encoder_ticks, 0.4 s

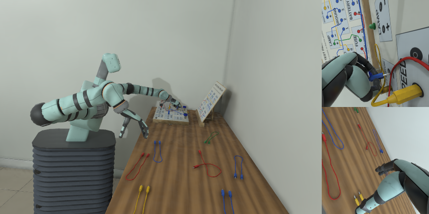R joints -62 56 98 122 132 -88 15, 244 -551 191, -1 -15 -99, 100 -1 -1, 81, tips 13 -10 103, 18 89 104, 3 90 105. L joints 86 68 -73 52 -101 25 126, 790 477 57, 53 53 -67, -74 67 -6, 0, tips 11 -29 90, 16 -46 92, 6 -38 52. Torso joints 119. Base. Camera 96 -1482 543, 26 94 -23, 97 -25 7
1346,2685,3168,3436,3546,1042,2214,81,13,-10,103,18,89,104,3,90,105,3027,2819,1220,2641,902,2331,3486,0,11,-29,90,16,-46,92,6,-38,52,119,0,0,2048

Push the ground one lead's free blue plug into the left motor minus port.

1345,2685,3169,3436,3546,1042,2215,81,13,-10,103,18,89,104,3,90,105,3021,2795,1233,2601,936,2328,3438,0,16,-45,82,19,-31,82,5,-38,52,119,0,0,2048
